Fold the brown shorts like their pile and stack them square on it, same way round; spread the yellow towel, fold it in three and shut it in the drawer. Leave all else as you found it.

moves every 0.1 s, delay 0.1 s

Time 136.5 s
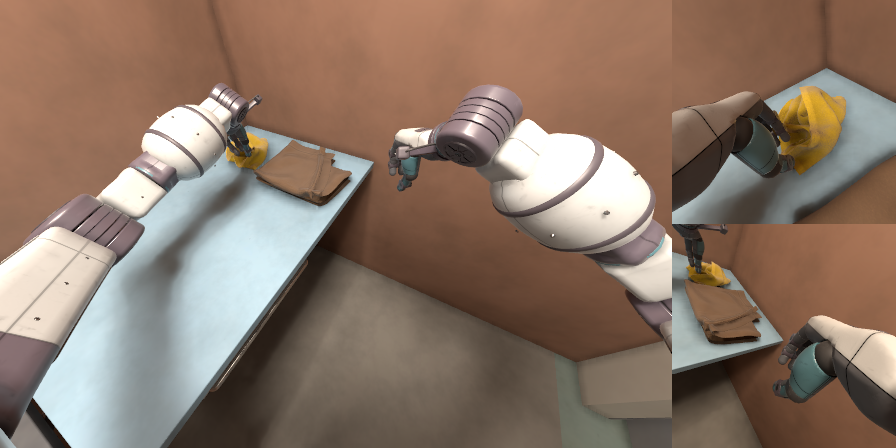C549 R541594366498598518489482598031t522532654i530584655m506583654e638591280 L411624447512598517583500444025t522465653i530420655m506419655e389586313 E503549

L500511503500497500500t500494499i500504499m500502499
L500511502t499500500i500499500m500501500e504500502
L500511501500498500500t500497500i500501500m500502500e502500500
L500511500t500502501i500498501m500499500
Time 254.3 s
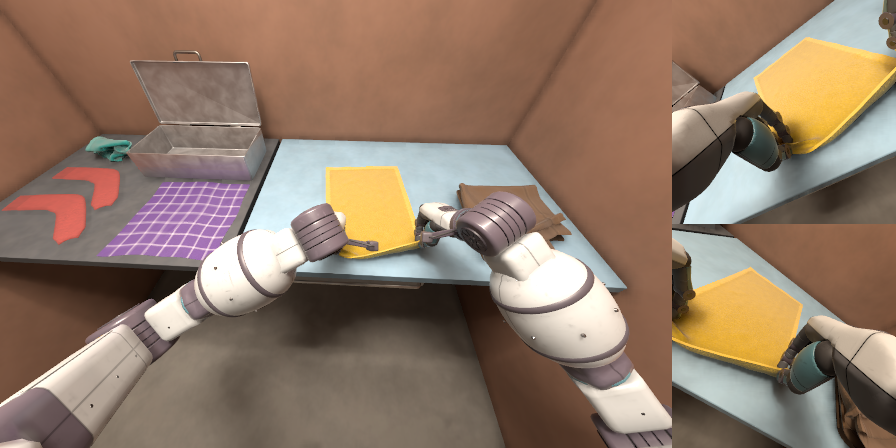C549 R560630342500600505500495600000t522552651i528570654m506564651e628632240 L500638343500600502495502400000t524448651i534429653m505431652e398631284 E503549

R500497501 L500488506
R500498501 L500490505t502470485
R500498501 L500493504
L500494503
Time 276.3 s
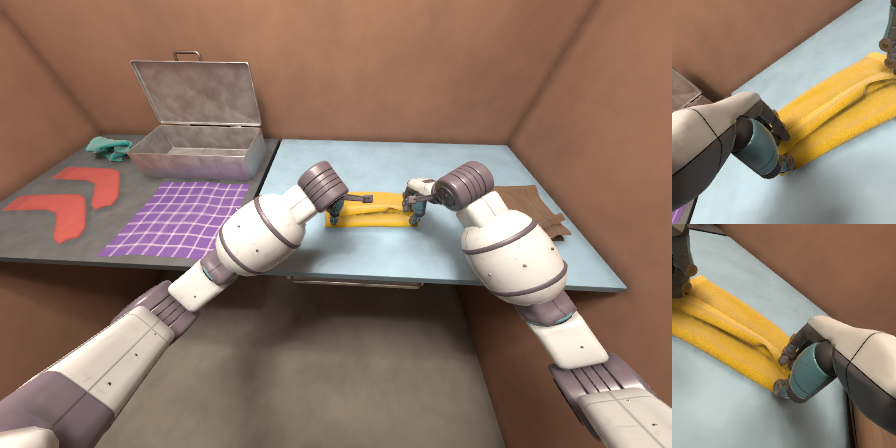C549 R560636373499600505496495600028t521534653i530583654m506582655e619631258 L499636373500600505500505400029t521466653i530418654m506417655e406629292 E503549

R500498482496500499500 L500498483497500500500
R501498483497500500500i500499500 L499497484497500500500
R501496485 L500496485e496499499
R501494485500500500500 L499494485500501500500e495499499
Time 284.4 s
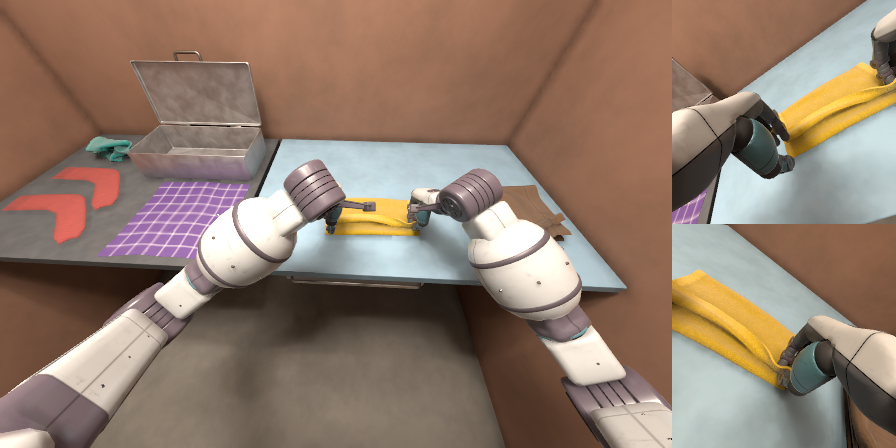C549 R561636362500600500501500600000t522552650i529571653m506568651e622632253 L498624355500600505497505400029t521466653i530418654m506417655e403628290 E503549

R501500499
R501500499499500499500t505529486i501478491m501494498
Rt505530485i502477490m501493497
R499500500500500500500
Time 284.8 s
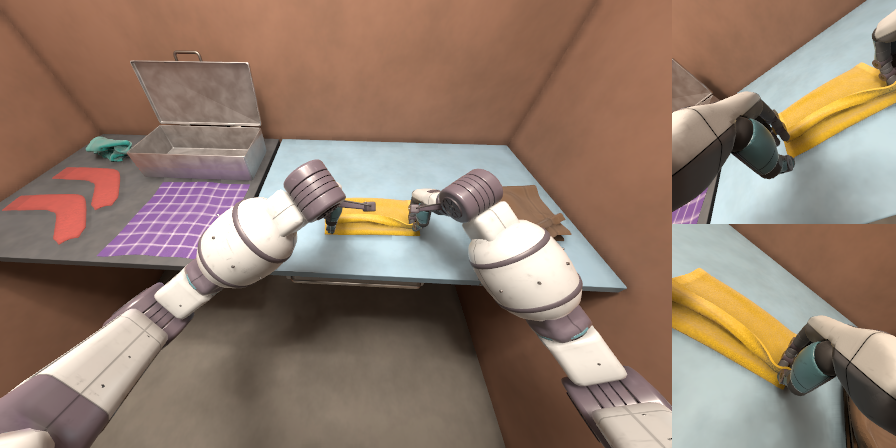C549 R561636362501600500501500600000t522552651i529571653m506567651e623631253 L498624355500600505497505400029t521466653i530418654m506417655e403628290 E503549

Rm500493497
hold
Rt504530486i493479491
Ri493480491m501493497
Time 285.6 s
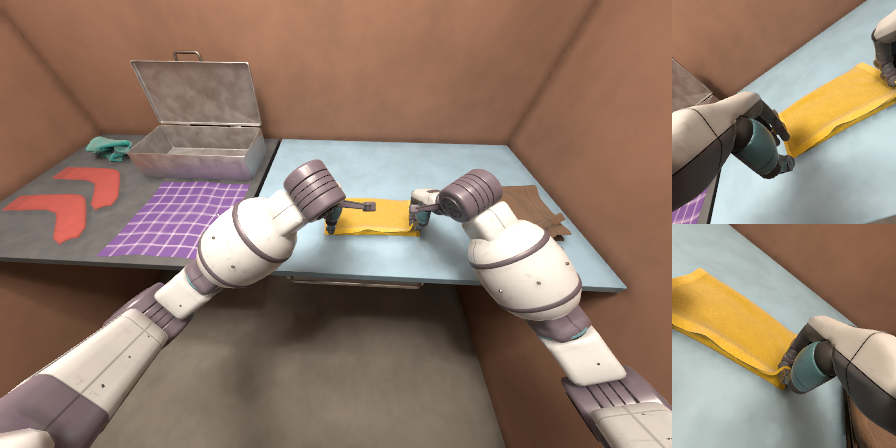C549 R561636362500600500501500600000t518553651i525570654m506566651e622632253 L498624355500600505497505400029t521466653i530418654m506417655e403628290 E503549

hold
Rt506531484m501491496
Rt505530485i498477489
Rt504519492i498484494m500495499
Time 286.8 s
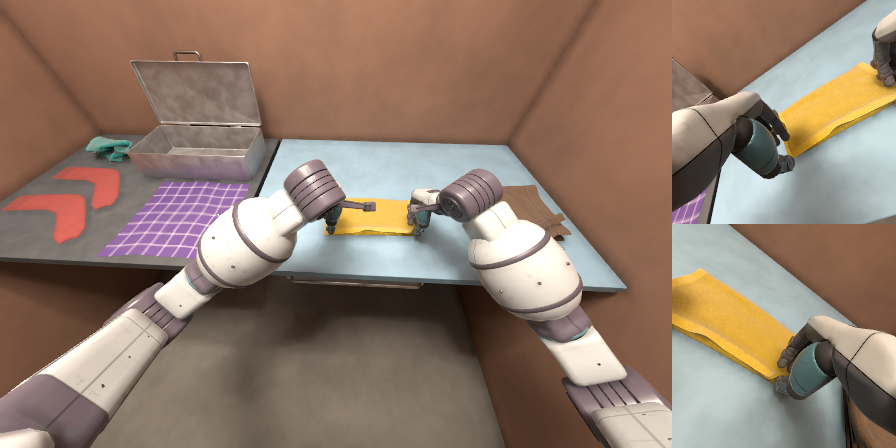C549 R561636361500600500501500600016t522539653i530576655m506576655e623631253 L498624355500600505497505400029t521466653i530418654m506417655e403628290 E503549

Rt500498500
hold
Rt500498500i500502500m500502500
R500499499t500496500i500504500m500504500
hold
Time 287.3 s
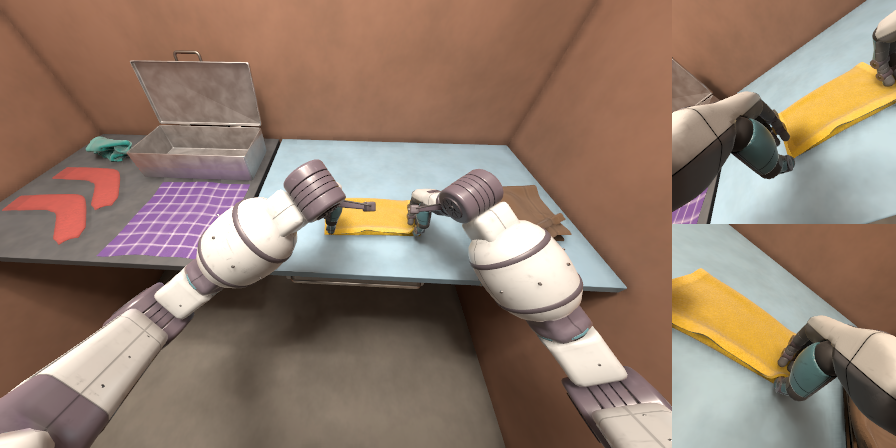C549 R561636361500600500501500600022t521537653i530579655m506579655e623632253 L498624355500600505497505400029t521466653i530418654m506417655e403628290 E503549

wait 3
Rt500498500i500502500m500502500
Rt500497500i500503500m500503500
hold
hold
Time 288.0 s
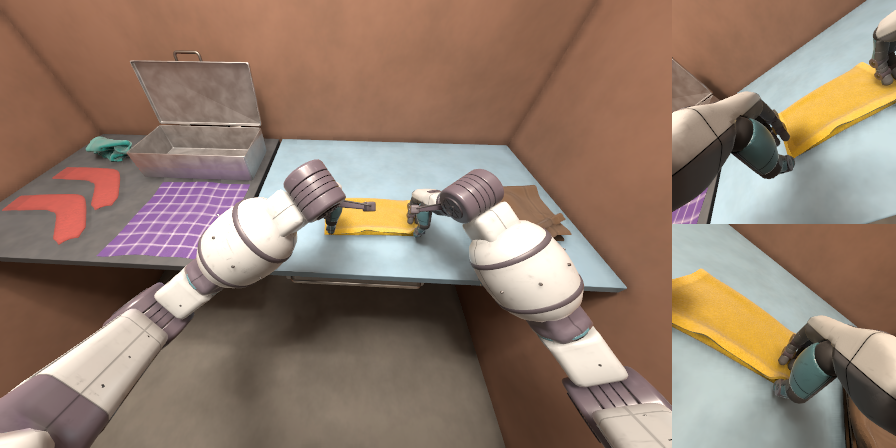C549 R561636361500600500501500600031t521533653i530583655m506584655e623631253 L498624355500600505497505400029t521466653i530418654m506417655e403628290 E503549

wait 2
R500500499t500498500i500502500m500502500
Rt500496500i500504500m500504500
R500499499
hold
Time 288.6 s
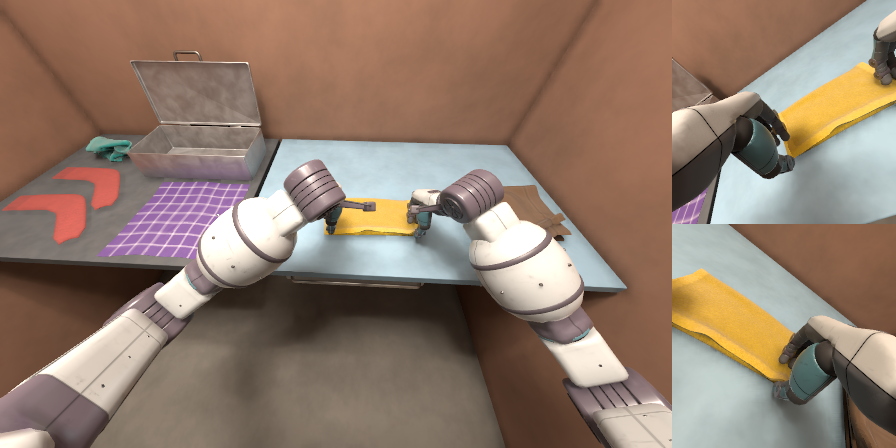C549 R561636361500600500501500600037t521530653i530587655m506587655e623631252 L498624355500600505497505400029t521466653i530418654m506417655e403628290 E503549

hold
hold
Rt500498500i500501500m500501500
Rt500496500i500503500m500503500
hold
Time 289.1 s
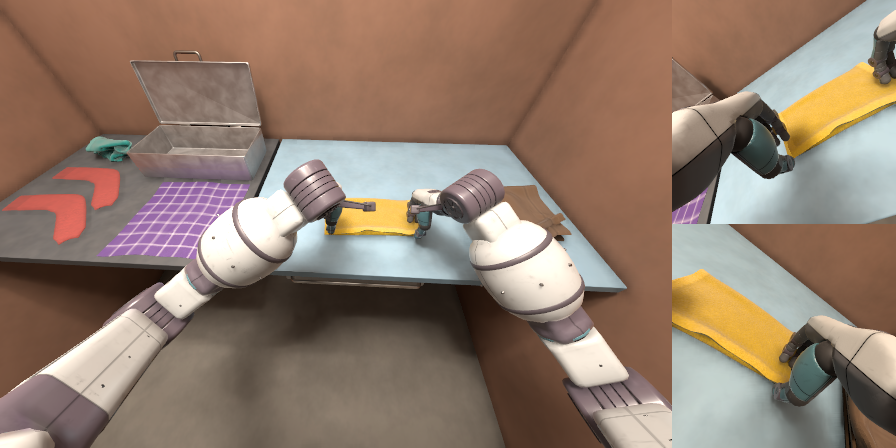C549 R561635360500600500501500600042t521527653i530589655m506589655e623631252 L498624355500600505497505400029t521466653i530418654m506417655e403628290 E503549

hold
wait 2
R500500499t501499500i500502499m500502499
Rt501497500i500504499m500504499
Ri500504500
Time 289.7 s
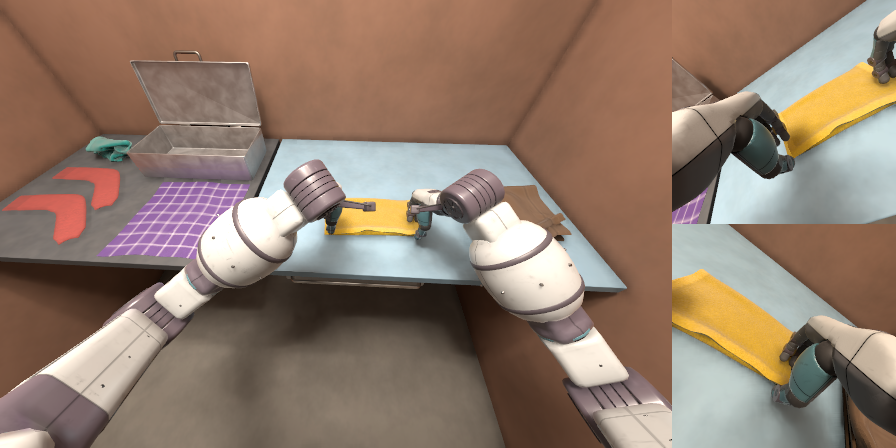C549 R561635360500600500501500600048t521524653i530592655m506592655e623631252 L498624355500600505497505400029t521466653i530418654m506417655e403628290 E503549

Rm500502500
Rt500498500m500502500
R500499499t500496500i500503500m500504500
hold
hold
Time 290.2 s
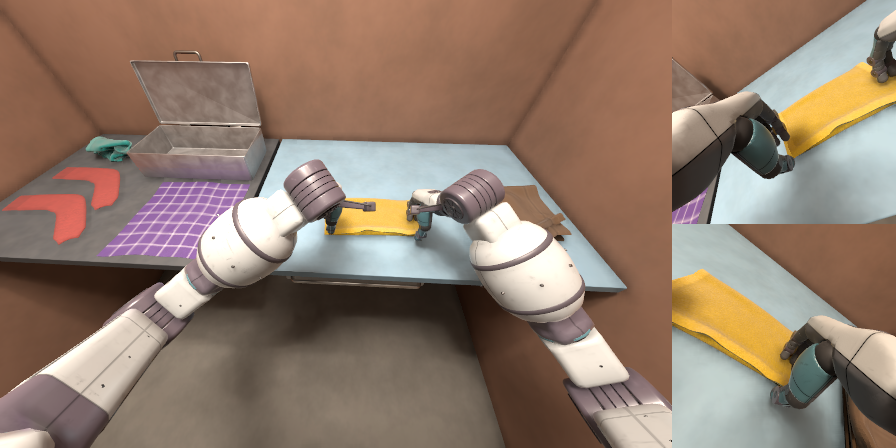C549 R561635360500600500501500600056t522520653i530596655m506597654e623631252 L498624355500600505497505400029t521466653i530418654m506417655e403628290 E503549

hold
Rt500499500
Rt500498500i500502500m500501500
Rt500496500i500504500m500503500
Ri500503500
hold
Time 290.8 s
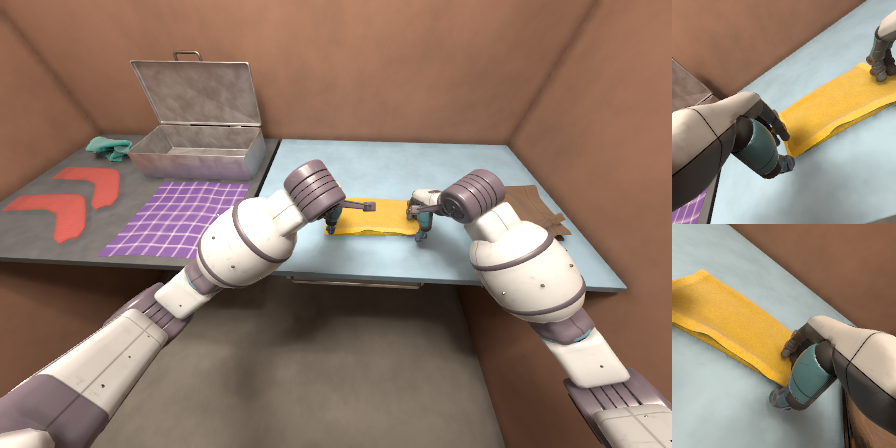C549 R561635360500600500501500600065t521515653i530601655m506601654e623631252 L498624355500600505497505400029t521466653i530418654m506417655e403628290 E503549

R499500499t500498500i500501500m500502500
Rt500496500i500504500m500504500
R500500499
hold
hold
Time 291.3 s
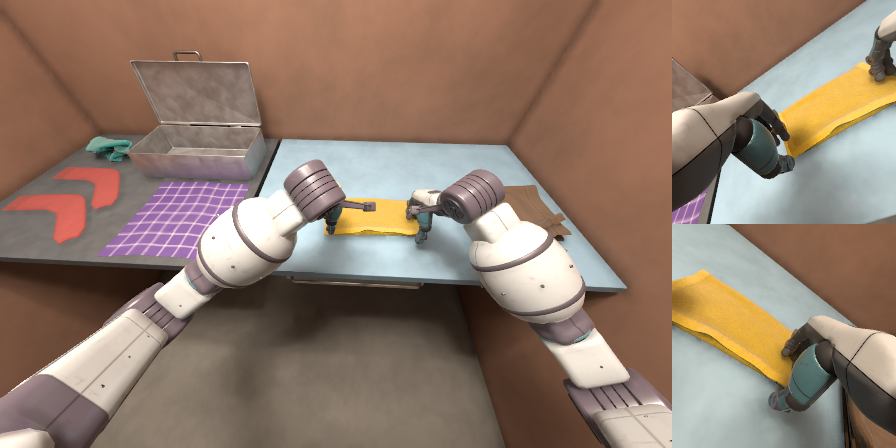C549 R561635360500600500501500600073t521511653i530605655m506605654e623632252 L498624355500600505497505400029t521466653i530418654m506417655e403628290 E503549

hold
R500499500
R500497499
R500494498
R501490496
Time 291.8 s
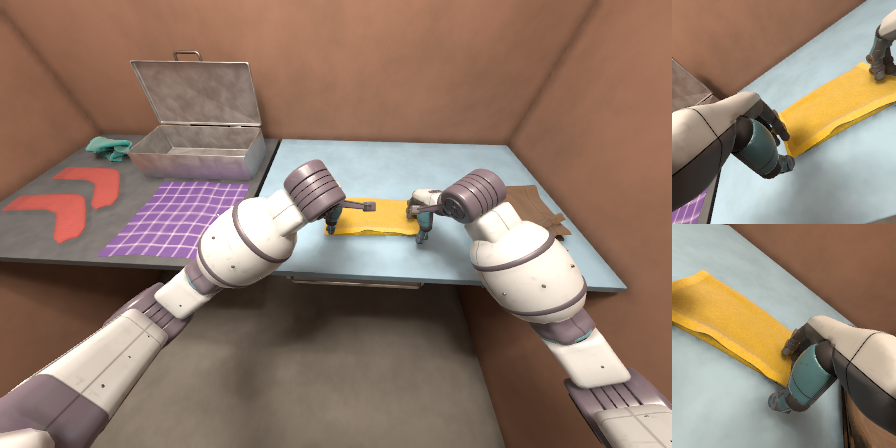C549 R561634359500600500501500600075t521511653i530606655m506606654e623631252 L498624355500600505497505400029t521466653i530418654m506417655e403628290 E503549

R501487495
R501485494501500500500
R501484494502500500500
R501483494502499500500
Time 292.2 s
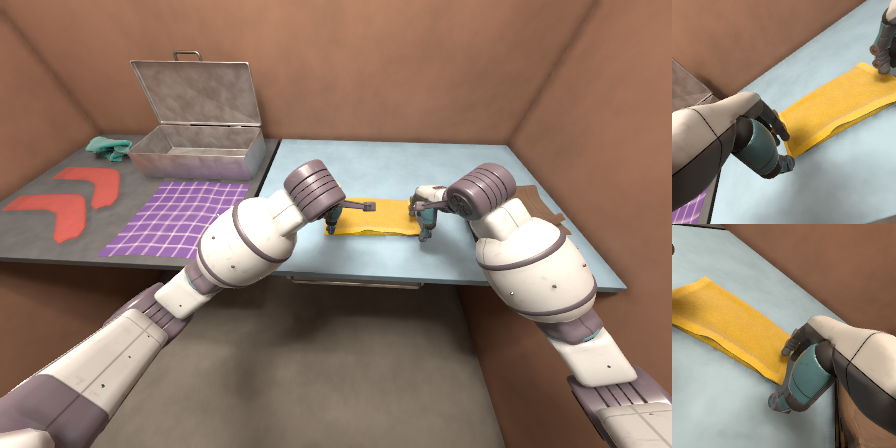C549 R561629357500600501501499600075t521511653i530606655m506606654e624630253 L498624355500600505497505400029t521466653i530418654m506417655e403628290 E503549

R501483494502499500500
R501485494502499500500
R500488495
R500491497501500500500
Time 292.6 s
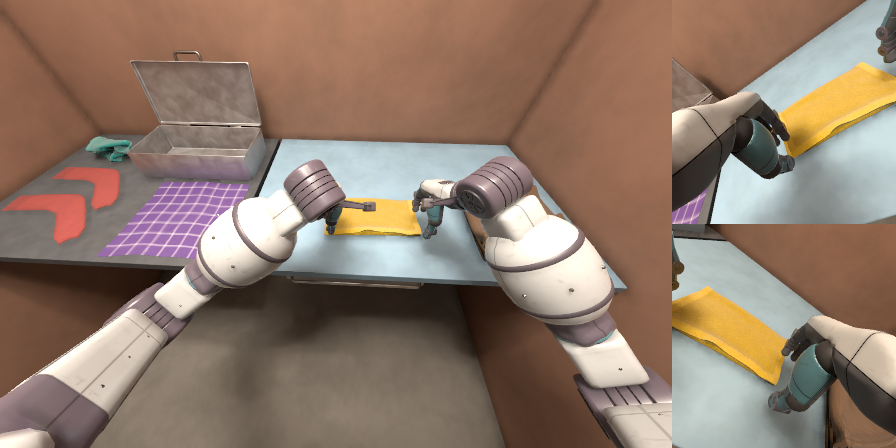C549 R562622355500600504500496600075t521510653i530606655m506606654e626629253 L498624355500600505497505400029t521466653i530418654m506417655e403628290 E503549

R501493498501500500500
hold
hold
hold
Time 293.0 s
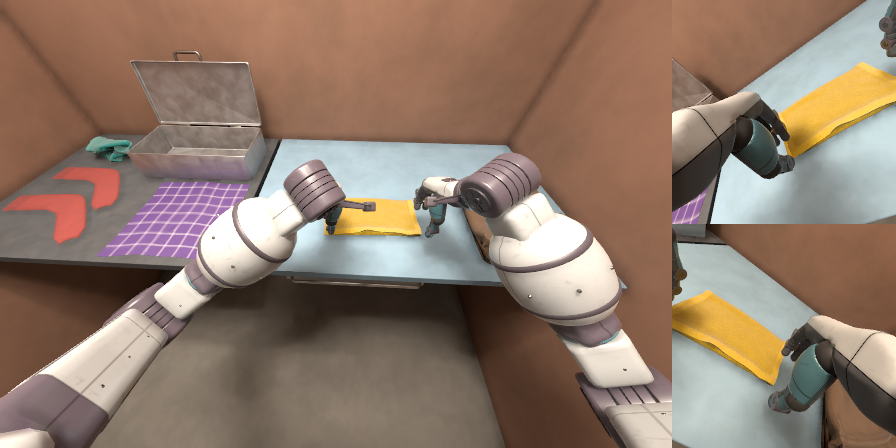C549 R562620354500600505500495600075t521510653i530606655m506606654e626628253 L498624355500600505497505400029t521466653i530418654m506417655e403628290 E503549

B498500500
B491498500
B478496499
L500498497501500500500 B463494498
B450492497
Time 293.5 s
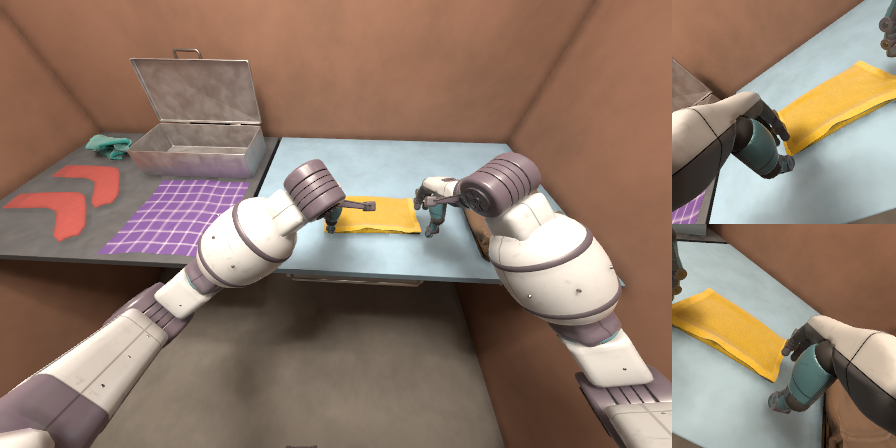C549 R562620354500600504500496600075t521511653i530606655m506606654e627628249 L498624354500600504497504400029t521466653i530418654m506417655e404628286 E503549

B442490497
B438489497
B439489498
B443490498
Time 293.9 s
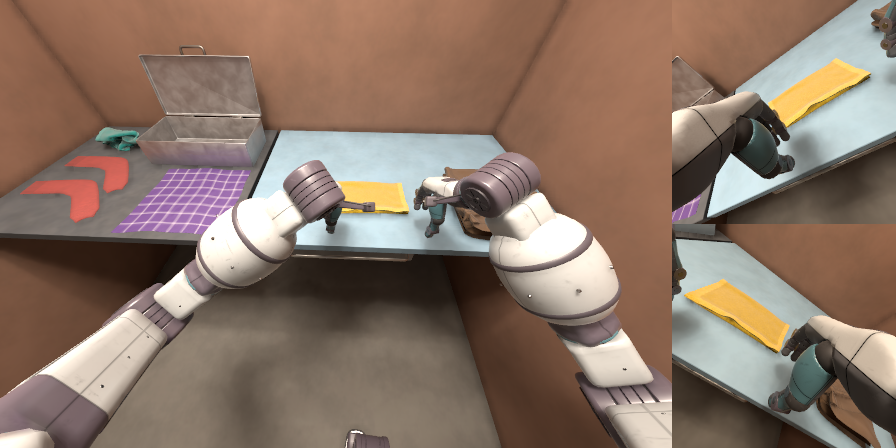C549 R562620354500600505500495600075t521510653i530606655m506606654e626628254 L497623355500600505497505400029t521466653i530418654m506417655e403629291 E503549

B451492498
B461494498
B474496499
B488498499
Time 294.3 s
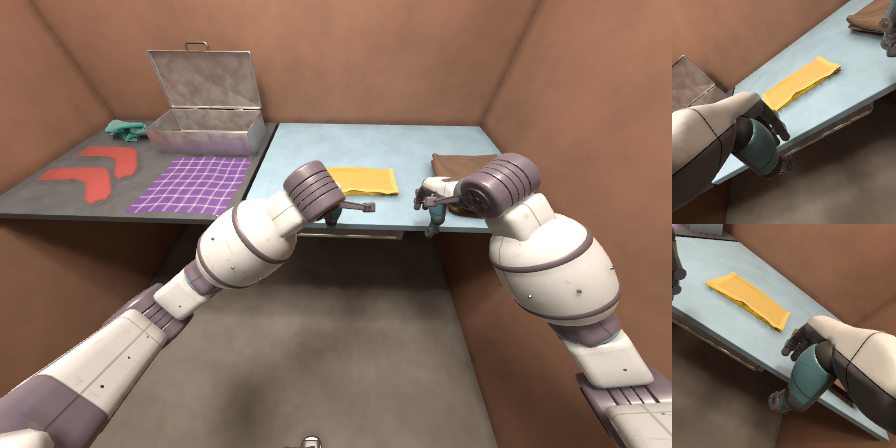C548 R562619355500600506500494600075t521510653i530606655m506606654e626628254 L497623355500600506497506400029t521466653i530418654m506417655e403629291 E503549

L500503504
hold
hold
hold
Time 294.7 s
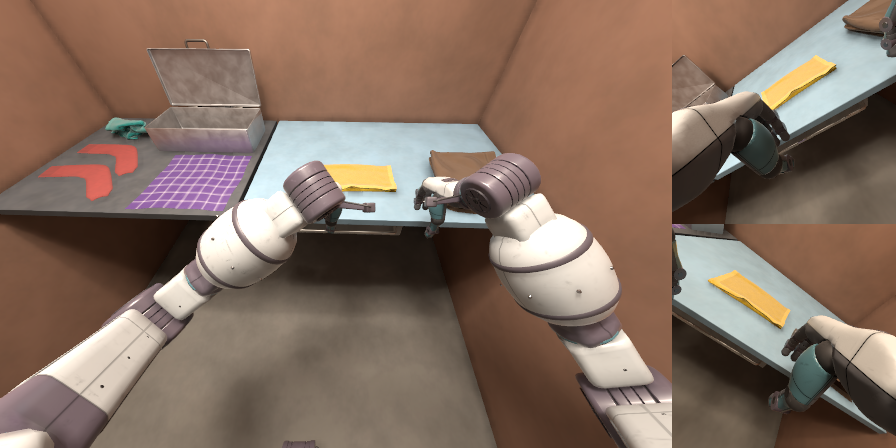C549 R562620354500600505500495600075t521510653i530606655m506606654e626628253 L497624355500600505497505400029t521466653i530418654m506417655e403628290 E503549

hold
hold
hold
hold
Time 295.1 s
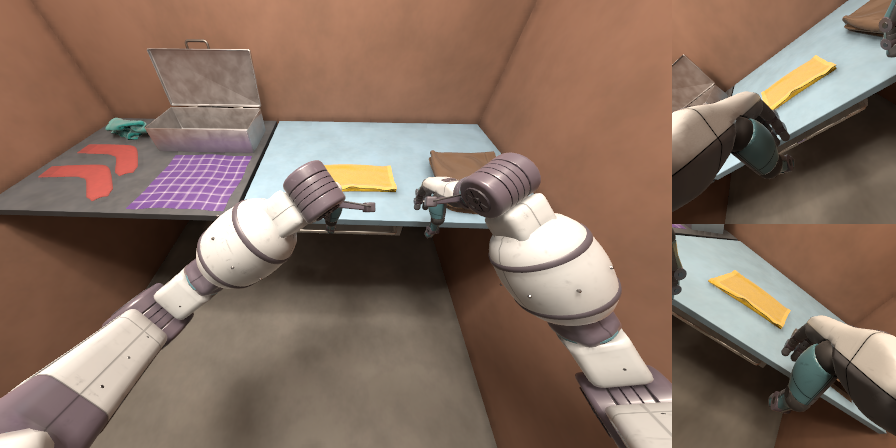C549 R562620354500600505500495600075t521510653i530606655m506606654e626628254 L497624355500600505497505400029t521466653i530418654m506417655e403629290 E503549

hold
hold
L500502499502500500500
L500505498505500500500
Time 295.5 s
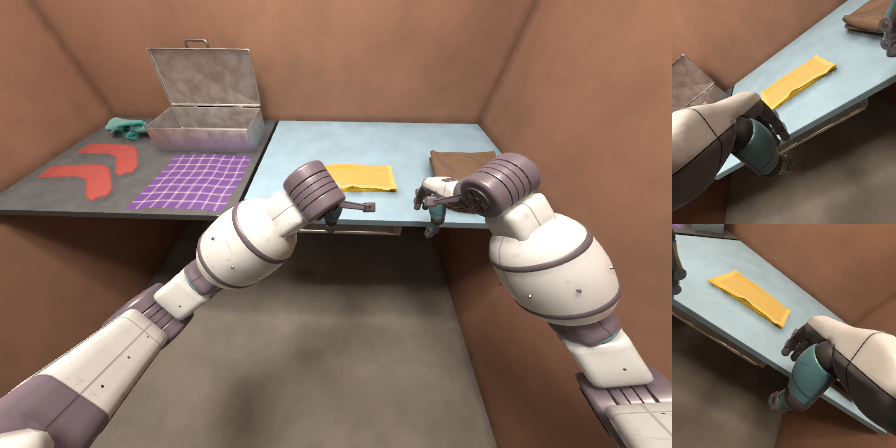C549 R562620354500600505500495600075t521510653i530606655m506606654e626628253 L497624355500600505497505400029t521466653i530418654m506417655e403628290 E503549

L499509498509500500500
L499510497512500499500
L500513496514501499500
L499515496516501500500i500499500m500499500
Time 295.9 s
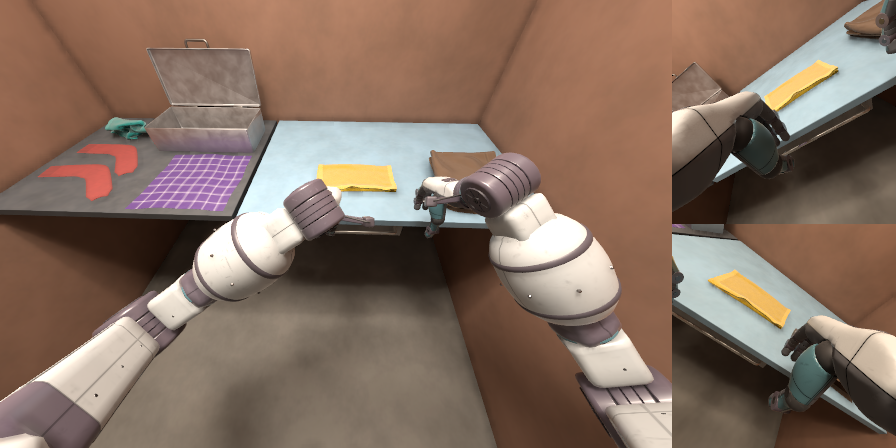C549 R562620354500600505500495600075t521510653i530606655m506606654e626628253 L497627354501599516498516401029t521466653i530418654m506417655e399630285 E503549

L500517496517501500500
L500518496517500499500t500501500e481507473
L500517496518500499500
L499517496518501499500
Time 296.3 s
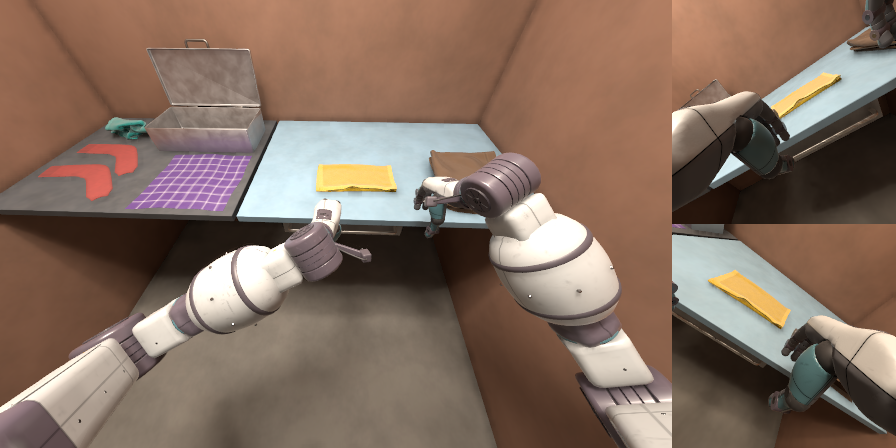C549 R562620354500600505500495600075t521510653i530606655m506606654e626628253 L497633354502592539497539408030t521467653i530417654m506417655e392634275 E503549

L499518496517501499500
L499518497517501500500i500499500
L500519498517501500500e492506477
L500519498517500499500e493506479
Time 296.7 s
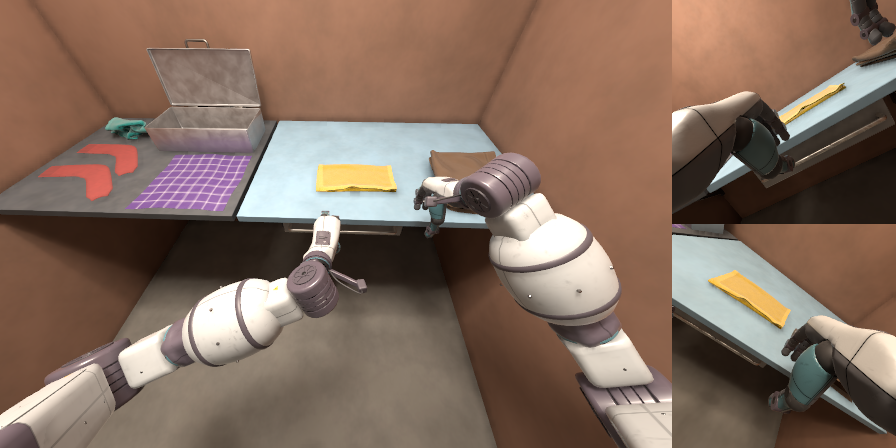C549 R562620354500600505500495600075t521510653i530606655m506606654e627628253 L497639354503580560497560420031t521467653i530417654m506416655e387637263 E503549

L499519498517500499500e496506479
L500519498518501499500e498506481
L500520499518501500500
L500521500517500499500
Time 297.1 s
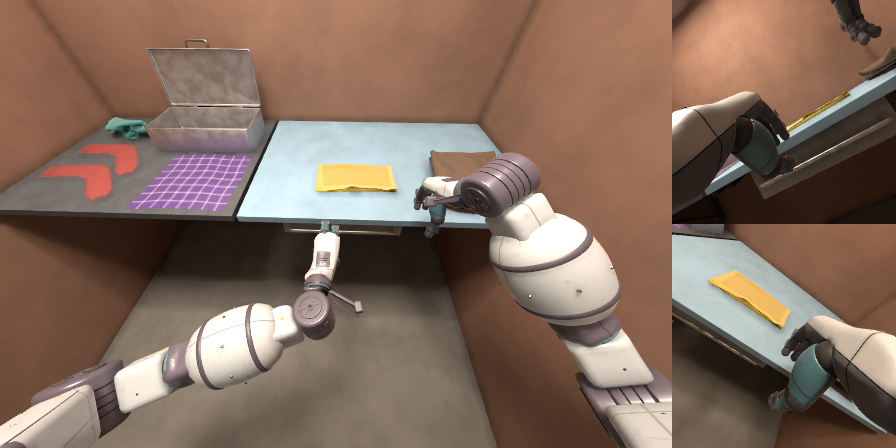C549 R562620354500600505500495600075t521510653i530606655m506606654e626628253 L497646353504562578497578438031t521467653i530416654m506416655e384639255 E503549

L500520502517500499500
L500520503517500499500
L500520505517500499500
L501520506517500499500e513505506
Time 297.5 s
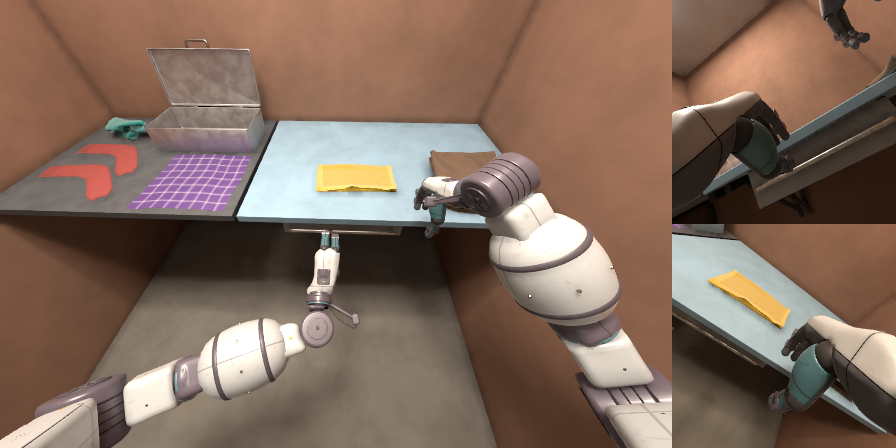C549 R562620354500600505500495600075t521510653i530606655m506606654e626628253 L497654355505538592498592462031t521467653i530416654m506416655e388643250 E503549

L501519507517500500500e516505511
L500518510516500500500
L501516515514500499500
L501512520512500499500
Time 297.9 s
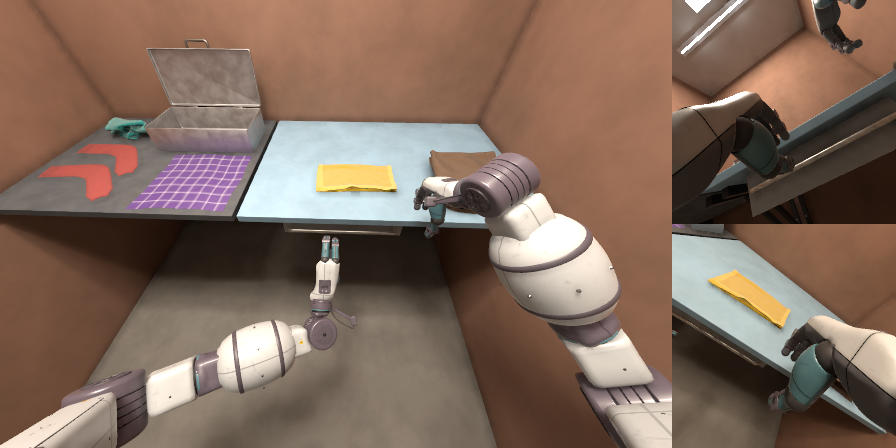C549 R562620354500600505500495600075t521510653i530606655m506606654e626628253 L497661358505515599499599485031t521467653i530416654m506416655e395645255 E503549

L502509521508500500500
L501507517505500500500
L500503510
hold
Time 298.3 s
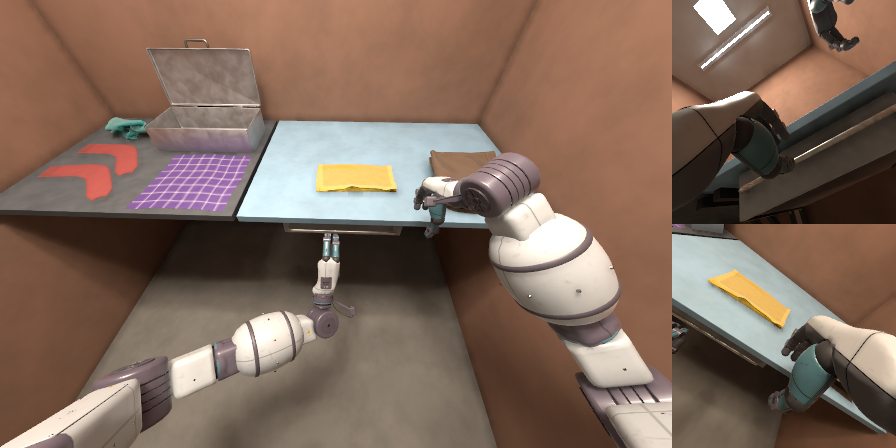C549 R562620354500600505500495600075t521510653i530606655m506606654e626628253 L498664365505504600500600496031t521467653i530416654m506416655e401646260 E503549

hold
hold
L500500501
L500501503
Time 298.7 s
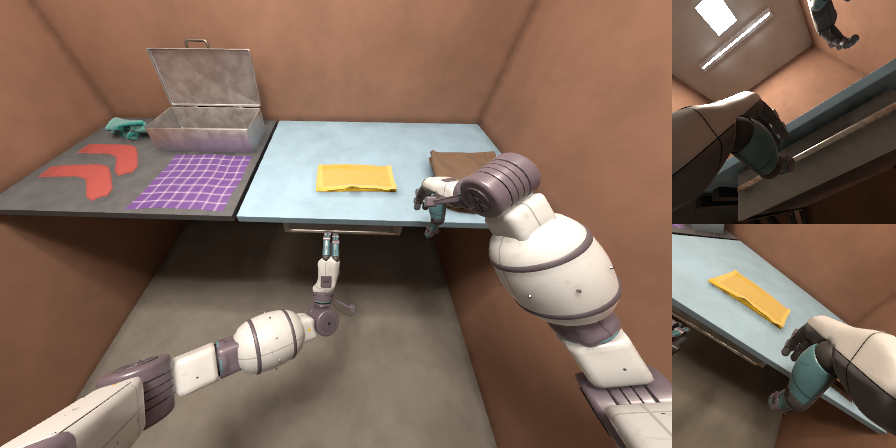C549 R562620354500600505500495600075t521510653i530606655m506606654e626628253 L498664366505503600500600497031t521467653i530416654m506416655e401646260 E503549

L500502504
L500502505
L500502506
L500502506
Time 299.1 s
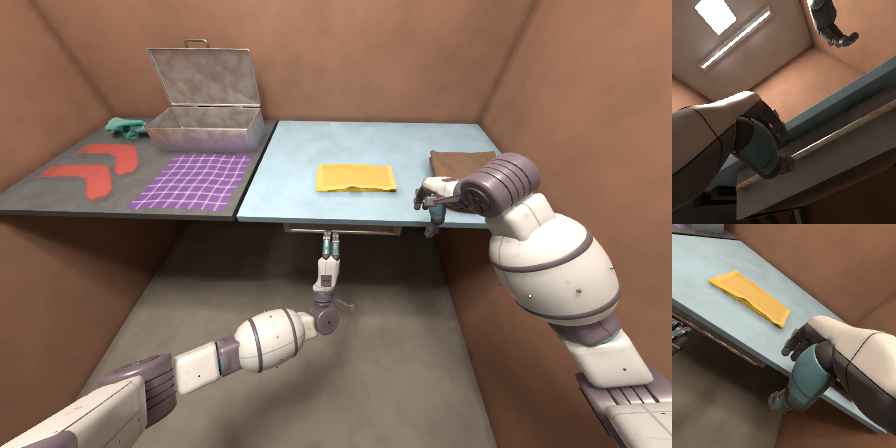C549 R562620354500600505500495600075t521510653i530606655m506606654e626628253 L498665368505504600500600496031t521467653i530416654m506416655e402646261 E503549

L500502505
L500502505
L500502506
L500502506
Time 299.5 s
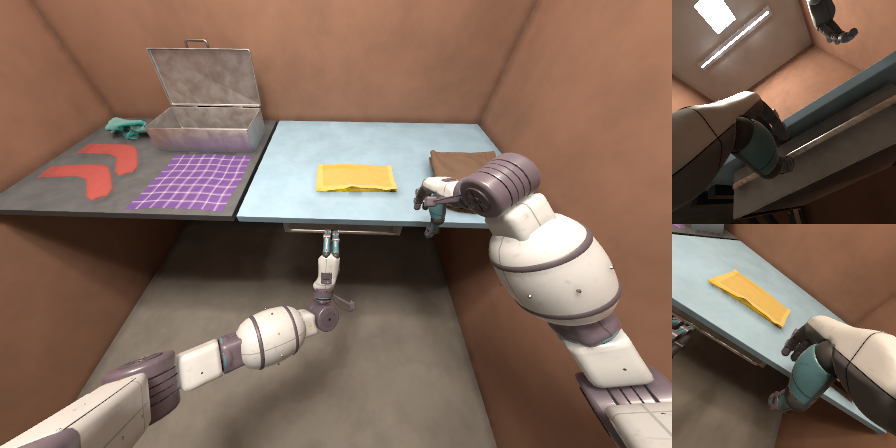C549 R562620354500600505500495600075t521510653i530606655m506606654e626628253 L498665370505504600500600496031t521467653i530416654m506416655e403646262 E503549

L500501506
L501501505500499500500
L501501505
L501501506
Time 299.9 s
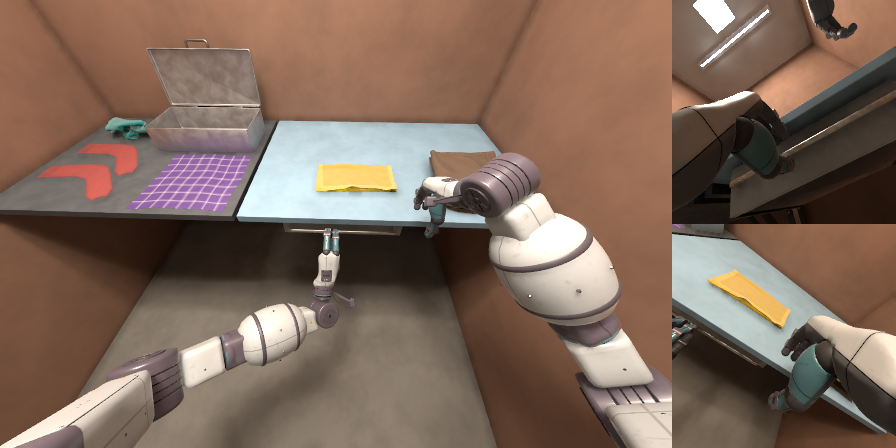C549 R562620354500600505500495600075t521510653i530606655m506606654e626628253 L498666373505503600500600497031t521467653i530416654m506416655e405646263 E503549

L500500506
L500500506
L500500506
L500500506
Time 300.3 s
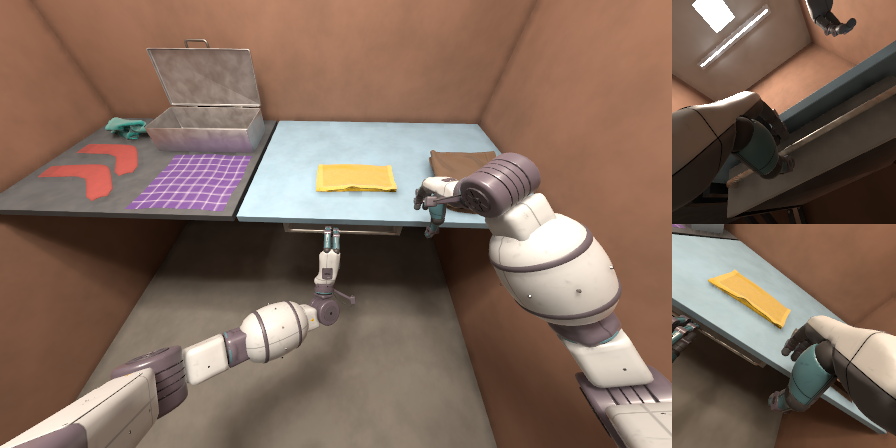C549 R562620354500600505500495600075t521510653i530606655m506606654e626628253 L498666375504503600500600497031t521467653i530416654m506416655e406646264 E503549

L500500506
L500500506
L500500506
L500500506
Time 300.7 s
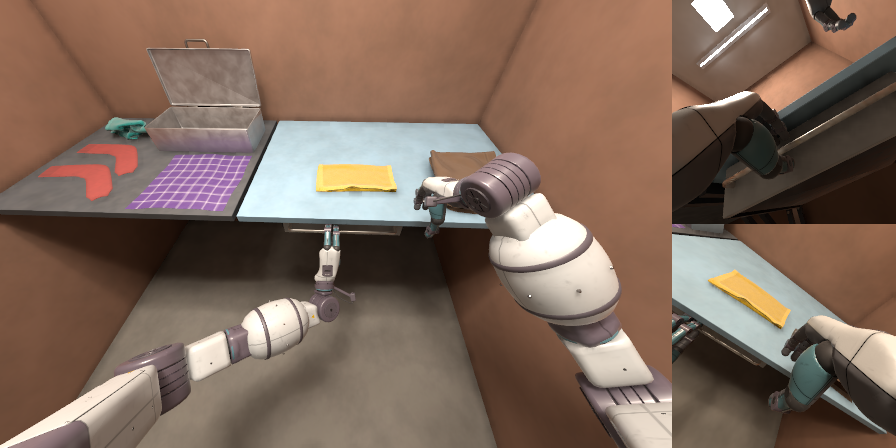C549 R562620354500600505500495600075t521510653i530606655m506606654e626628253 L498666378504503600500600497031t521467653i530416654m506416655e407646266 E503549

L500500504m500499500
hold
hold
Lt500497500i500501500m500501500
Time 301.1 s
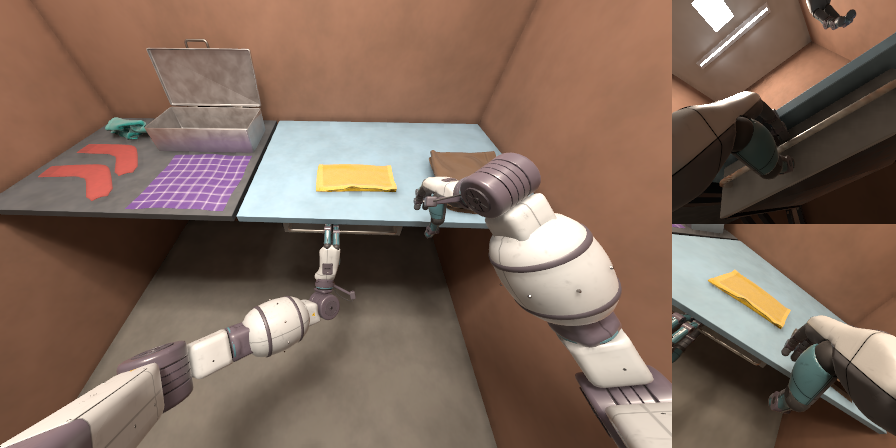C549 R562620354500600505500495600075t521510653i530606655m506606654e626628253 L498666379504503600500600497030t521467653i530416654m506418654e408646266 E503549

Lt500495500i500504500m500504500
Lt500495500
L500500501t500495500i500504500m500504500
Lt500495500i500504500m500504500
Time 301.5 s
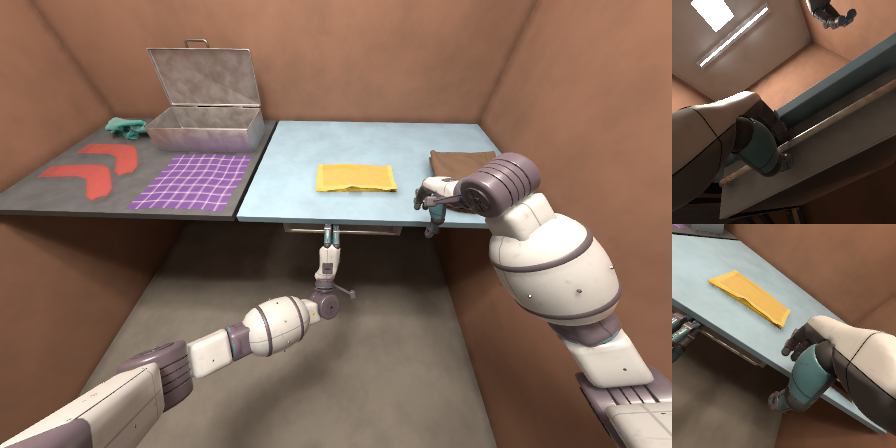C549 R562620354500600505500495600075t521510653i530606655m506606654e626628253 L498666379504503600500600497022t521463653i530419654m506421654e408646267 E503549

Lt500496500i500504500m500504500
Lt500495500i500504500m500504500
Lt500495500i500504500m500504500
Lt500495500i500504500m500504500
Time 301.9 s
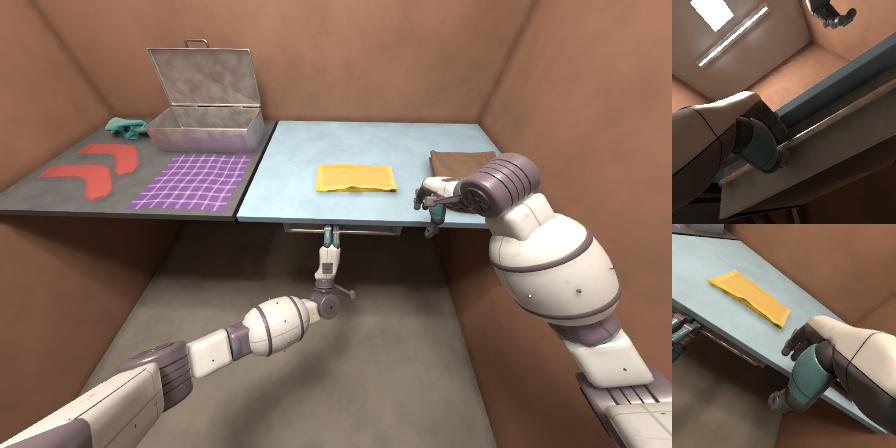C549 R562620354500600505500495600075t521510653i530606655m506606654e626628253 L498666379504503600500600497012t521457653i530424654m506426654e408646267 E503549

Lt500495500i500504500m500499500
Lt500500499i500505500m500499500
Lt501491497i499505498m500504498
Lt502477491i499513494m500510496
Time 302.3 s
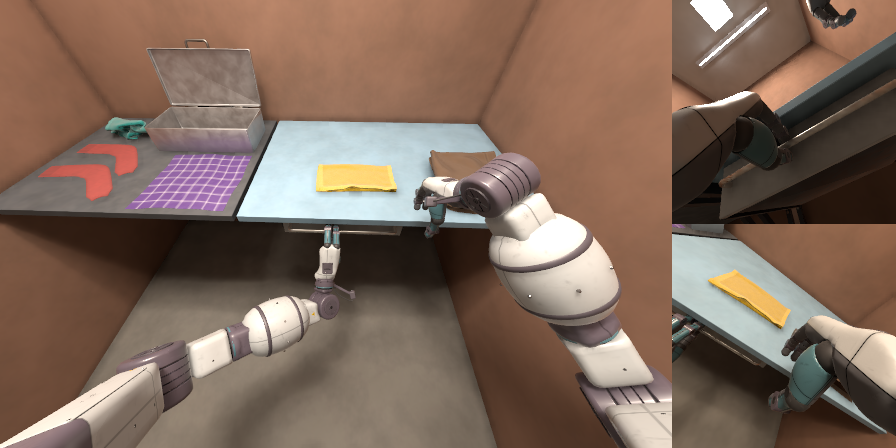C549 R562620354500600505500495600075t521510653i530606655m506606654e626628253 L498666379504503600500600497008t521455653i530427655m506426655e408646267 E503549

Lt504464484i499521490m501513494
Lt505463482i499523489m501513494
Lt505464483i499523490
Lt505465483
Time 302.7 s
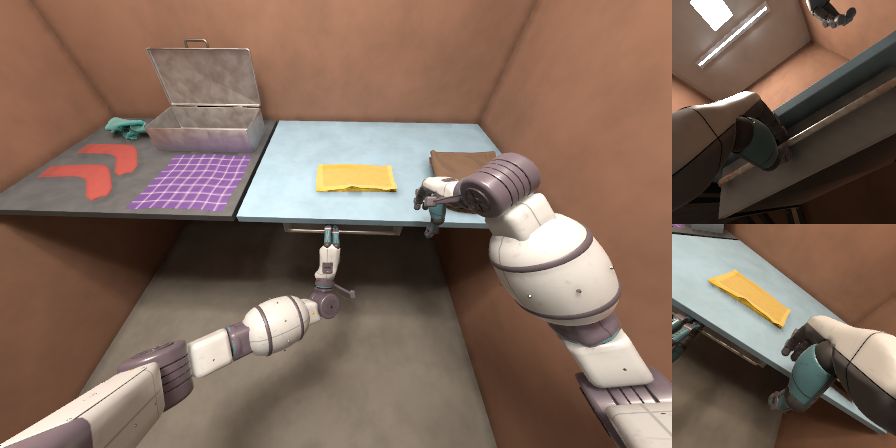C549 R562620354500600505500495600075t521510653i530606655m506606654e626628253 L498666380504504600500600496003t521451652i527428653m506428654e408646267 E503549

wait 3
L499499495
L499499493
L499499491
L499499489
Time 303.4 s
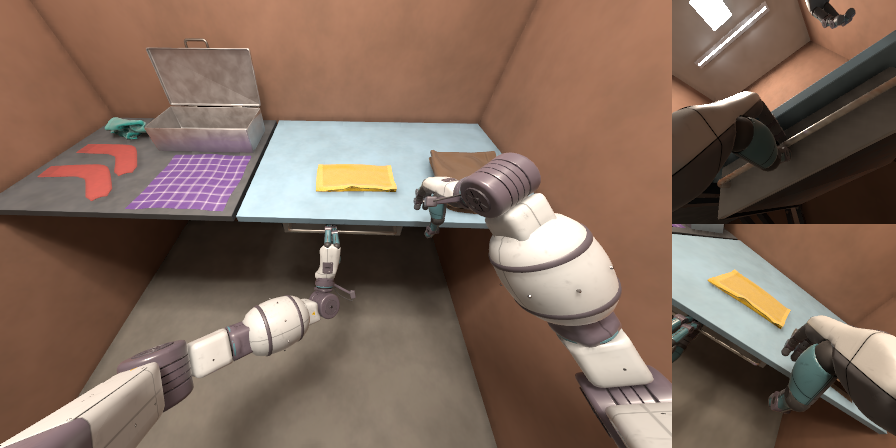C549 R562620354500600505500495600075t521510653i530606655m506606654e626628253 L498666379504504600499600496003t520451652i525428653m506428654e408646266 E503549

L499499487
L499499485
L499499485
L499499487
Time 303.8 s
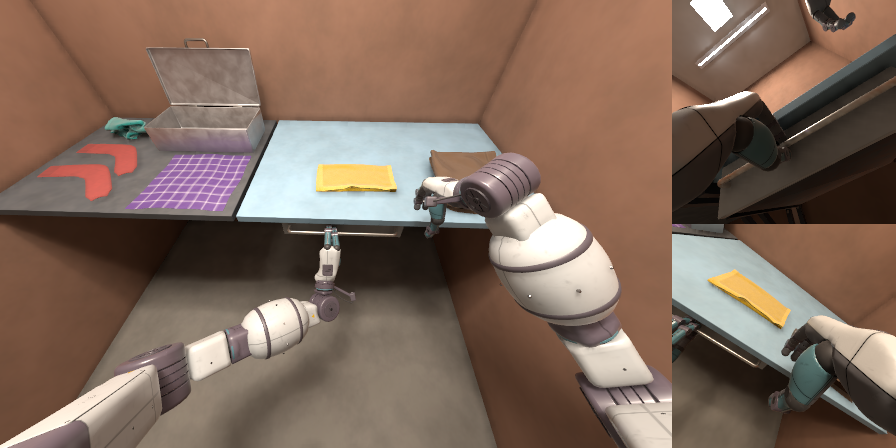C549 R562620354500600505500495600075t521510653i530606655m506606654e626628253 L498666377504504600499600496002t520451652i525429653m506428654e407646265 E503549

L499500489
L499500489
L499499489
L499499489
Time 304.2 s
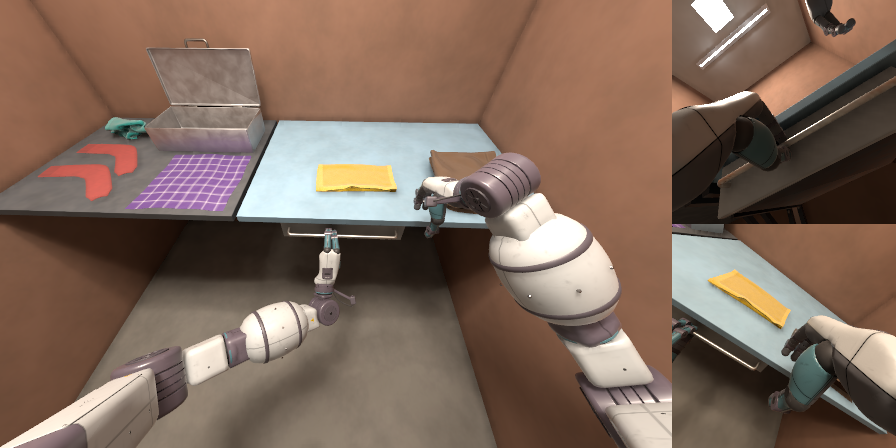C549 R562620354500600505500495600075t521510653i530606655m506606654e626628253 L498666374504504600499600496002t520451652i525429653m506428654e406646264 E503549

L499499489
L499500489
L499500489
L499499489
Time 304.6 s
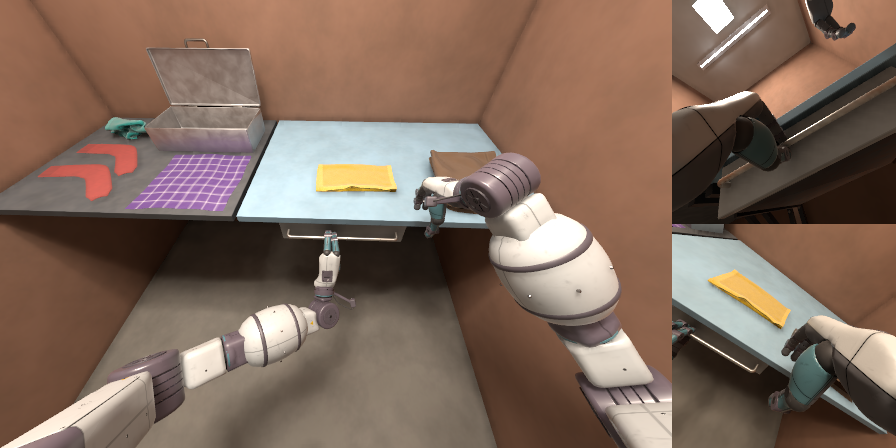C549 R562620354500600505500495600075t521510653i530606655m506606654e626628253 L498666372504504600499600496002t520451652i525429653m506428654e405647262 E503549

hold
hold
hold
L499499494
L499499491
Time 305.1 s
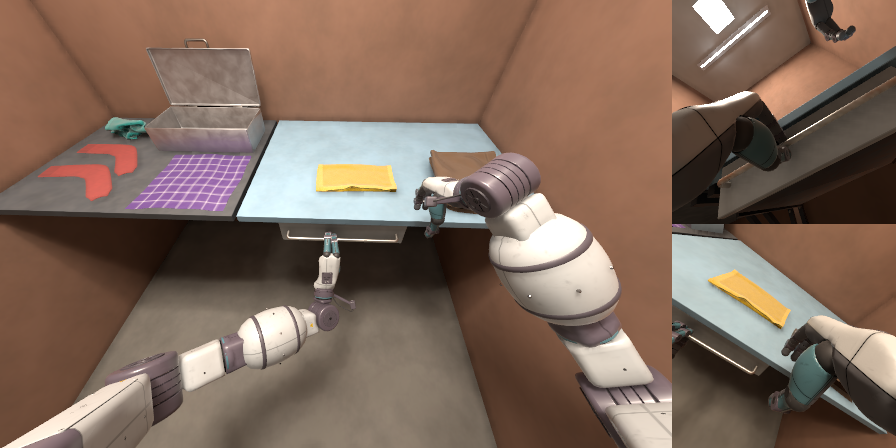C549 R562620354500600505500495600075t521510653i530606655m506606654e626628253 L498666370504504600499600496002t520451652i525429653m506428654e404647261 E503549

L499500487
L498500481
L498500476
L498500472
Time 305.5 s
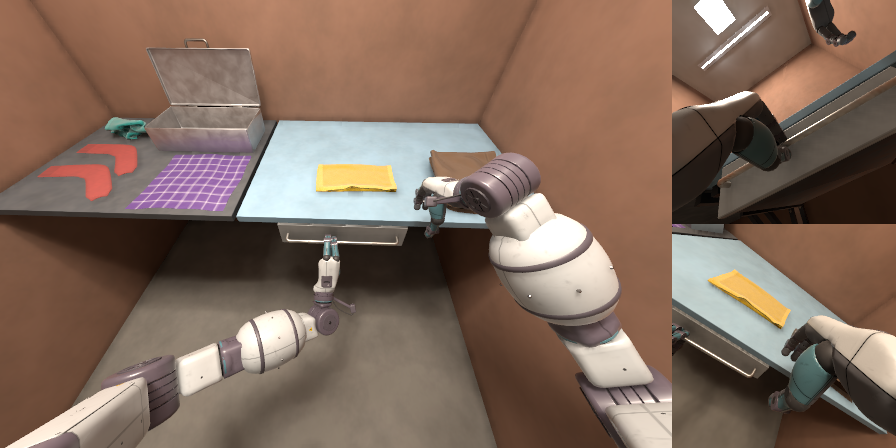C549 R562620354500600505500495600075t521510653i530606655m506606654e626628253 L498666365504504600500600496002t520451652i525429653m506428654e402647258 E503549

L498500469
L498500467
L498500466
L497500465
